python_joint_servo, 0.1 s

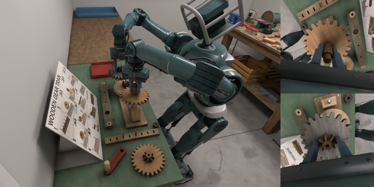R joints 121 35 -104 100 -64 90 -28, 436 -131 178, 0 1 -100, -100 -1 0, 48. L joints 129 28 -110 102 -57 85 119, 410 95 192, 0 1 -100, 79 -61 0, 24. Torso joints 309. Base. Camera 569 712 694, -22 -74 -63, -97 25 4
right.servo_j([2.114, 0.604, -1.818, 1.744, -1.118, 1.565, -0.495])
right.gripper.move(0.048)
left.servo_j([2.260, 0.494, -1.918, 1.782, -0.991, 1.483, 2.068])
left.gripper.move(0.024)
torso.move(0.309)
base.move(0.000, 0.000, 0.000)

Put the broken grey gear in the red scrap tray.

right.servo_j([2.125, 0.721, -1.860, 1.722, -1.155, 1.602, -0.632])
right.gripper.move(0.037)
left.servo_j([2.232, 0.376, -1.898, 1.729, -0.979, 1.445, 2.128])
left.gripper.move(0.013)
